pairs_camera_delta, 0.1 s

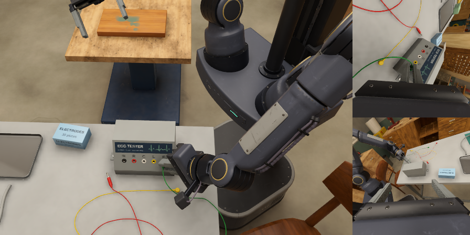R -192 -249 818, 37 93 -5, -91 38 15, 110. L -27 122 785, -62 6 79, -49 -81 -32, 8. Camera 761, 0 -61 -79

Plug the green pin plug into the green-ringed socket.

R: position x=+0 y=-1 z=+0 rotation rx=-0.1 ry=+0.0 rz=+0.0 | L: position x=+0 y=-4 z=+11 rotation rx=+0.4 ry=+0.8 rz=+0.2 grip=-8
